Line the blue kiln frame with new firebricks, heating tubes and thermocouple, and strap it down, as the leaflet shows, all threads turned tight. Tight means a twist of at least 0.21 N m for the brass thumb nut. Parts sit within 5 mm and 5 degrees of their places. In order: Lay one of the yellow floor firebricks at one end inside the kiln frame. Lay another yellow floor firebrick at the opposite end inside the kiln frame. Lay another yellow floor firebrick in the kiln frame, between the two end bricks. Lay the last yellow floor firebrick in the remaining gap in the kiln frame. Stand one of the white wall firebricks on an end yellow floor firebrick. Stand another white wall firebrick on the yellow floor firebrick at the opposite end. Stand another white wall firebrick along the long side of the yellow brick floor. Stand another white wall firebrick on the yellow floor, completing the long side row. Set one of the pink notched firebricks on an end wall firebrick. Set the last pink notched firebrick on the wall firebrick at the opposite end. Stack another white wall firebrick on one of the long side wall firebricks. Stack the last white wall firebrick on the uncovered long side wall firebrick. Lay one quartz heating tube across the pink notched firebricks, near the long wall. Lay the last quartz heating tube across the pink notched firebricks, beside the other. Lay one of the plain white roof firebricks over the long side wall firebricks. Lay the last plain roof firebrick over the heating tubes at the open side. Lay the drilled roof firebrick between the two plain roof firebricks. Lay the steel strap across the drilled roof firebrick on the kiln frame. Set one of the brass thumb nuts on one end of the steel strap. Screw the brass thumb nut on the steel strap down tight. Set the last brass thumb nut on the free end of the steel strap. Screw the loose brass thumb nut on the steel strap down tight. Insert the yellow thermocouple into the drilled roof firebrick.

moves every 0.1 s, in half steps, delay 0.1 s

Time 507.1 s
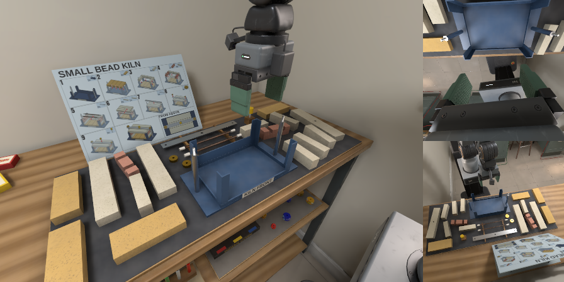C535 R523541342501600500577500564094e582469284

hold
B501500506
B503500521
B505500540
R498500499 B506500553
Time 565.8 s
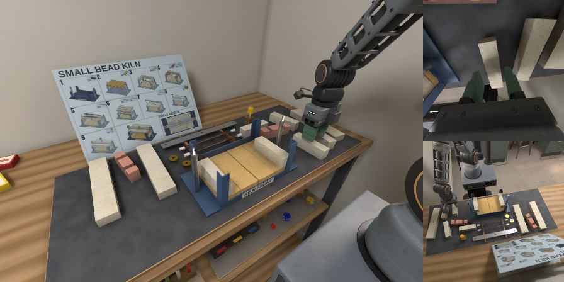C535 R582588380500600500585500552042e582476323

R500522500500502500500
R500514500500502500473
R500506500500500500500
hold
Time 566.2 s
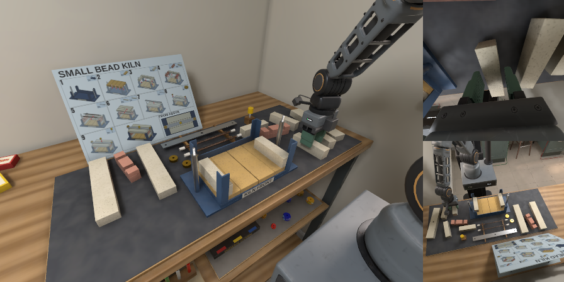C535 R582593380500600500586500551042e582478326

hold
hold
hold
R500496500
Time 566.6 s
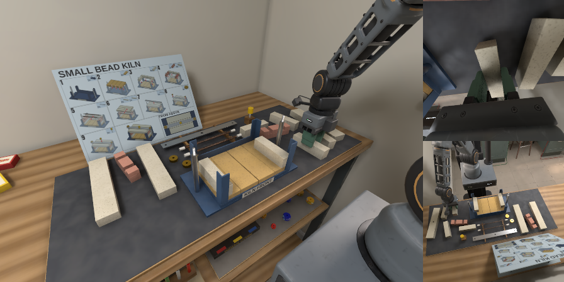C535 R582593380500600500586500552029e582478326

R500476500
R500452500
R496420500500502500500
R489394498500506500500
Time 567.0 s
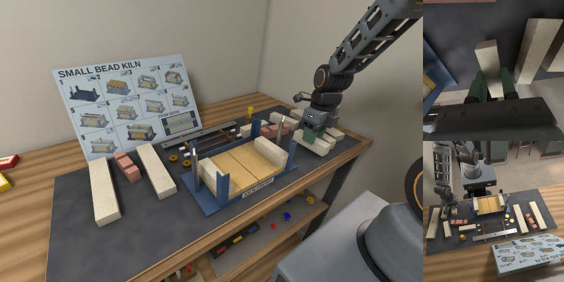C535 R582586380501600499586500551029e582474319

R470388492500518500500
R446396485500530500500
R423412481500540500500
R409428477499550502500
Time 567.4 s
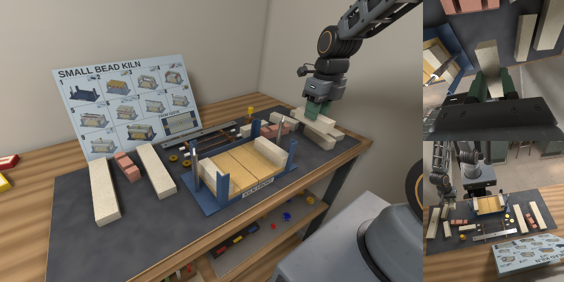C535 R573562378501600500593499536029e580469303

R401444475499556502500
R396456472499558502500
R394468471499560502500
R393476470499562502500
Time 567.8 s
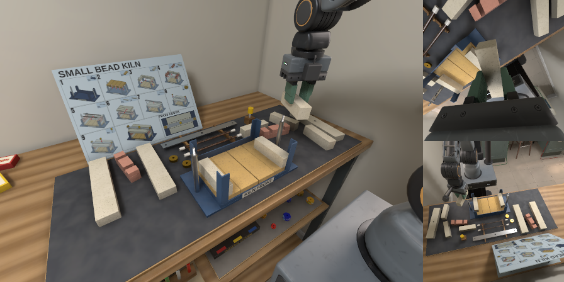C535 R552551372501600500600499496029e578469298

R392486471500562500500
R390496470500562500500
R388508469499562502500
R390520470499562502500
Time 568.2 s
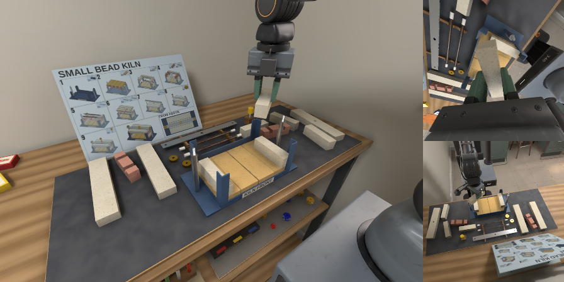C535 R529548366501600500587499451029e572470301

R396540472499560502500
R404558474500554500500
R424580479502542501500
R448594486501530503500
